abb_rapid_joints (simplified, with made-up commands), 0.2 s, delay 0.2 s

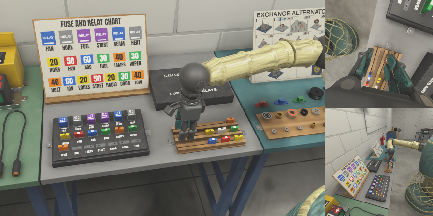R joints 98 43 88 120 97 90 12, 616 -92 900, 1 1 -100, 90 -43 0, 40. Torso joints 523. Base. Camera 109 450 1747, 53 -46 -71, -60 -79 6
MoveAbsJ [98.2,43.3,87.8,120.3,96.5,89.5,12.4], v10, fine, tool0;
g_MoveTo 39.7;
Set_torso [523.1];
Set_base [0.0,0.0,0.0];

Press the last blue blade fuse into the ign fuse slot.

MoveAbsJ [98.2,54.6,86.7,128.5,95.9,89.7,9.2], v300, fine, tool0;
Set_torso [526.0];
